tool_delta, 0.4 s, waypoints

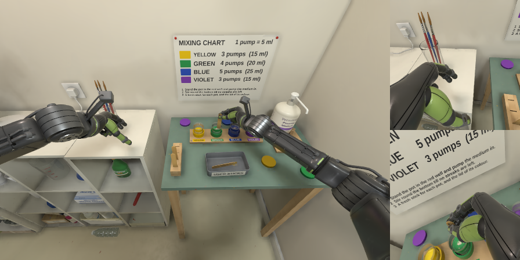R 124 456 581, -74 52 42, 50 3 86, 0, tips 15 41 124, 24 52 126, 6 54 125, -10 43 56, -22 42 51. L -245 382 394, 40 89 23, 51 0 -86, 80, tips 15 1 124, 24 -94 125, 6 -94 125, -10 -40 66, -21 -39 60. Base. Head 0 43. Camera 577, 0 68 73, 100 0 0

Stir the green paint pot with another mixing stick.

R504482507500500500500t502513496i498492497m499494496r500500500l501499501 L499500500500500499501t500500500i500500500m500500500r500500500l501500499 B500500500
